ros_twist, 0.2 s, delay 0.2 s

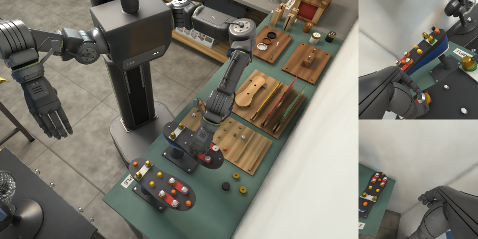R 433 -367 477, 0 0 -100, 100 0 0, 81, tips 13 -10 103, 18 89 104, 3 90 105, -11 90 102, -24 88 86. L 575 -35 198, 0 2 -100, -42 91 2, 9, tips 13 -24 104, 13 -54 106, 5 -38 53, -8 -34 47, -18 -35 43. Base. Camera 891 -315 1015, -47 30 -83, 52 85 2

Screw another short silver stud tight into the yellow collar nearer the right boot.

right_twist: {linear: {x: 0.000, y: -0.003, z: -0.001}, angular: {x: 0.00, y: 0.00, z: 0.00}}
right_gripper: {position: 0.081}
right_thumb: {thumb_x: 0.000, thumb_y: 0.000, thumb_z: 0.000}
right_index: {index_x: 0.000, index_y: 0.000, index_z: 0.000}
right_middle: {middle_x: 0.000, middle_y: 0.000, middle_z: 0.000}
right_ring: {ring_x: 0.000, ring_y: 0.000, ring_z: 0.000}
right_little: {little_x: 0.000, little_y: 0.000, little_z: 0.000}
left_twist: {linear: {x: 0.000, y: -0.002, z: 0.001}, angular: {x: 0.01, y: 0.00, z: 2.00}}
left_gripper: {position: 0.015}
left_thumb: {thumb_x: -0.003, thumb_y: 0.007, thumb_z: 0.001}
left_index: {index_x: 0.000, index_y: -0.005, index_z: 0.000}
left_middle: {middle_x: 0.000, middle_y: 0.003, middle_z: 0.019}
left_ring: {ring_x: 0.001, ring_y: 0.009, ring_z: 0.024}
left_little: {little_x: -0.002, little_y: 0.001, little_z: 0.010}
cmd_vel: {linear: {x: 0.000, y: 0.000}, angular: {z: 0.00}}
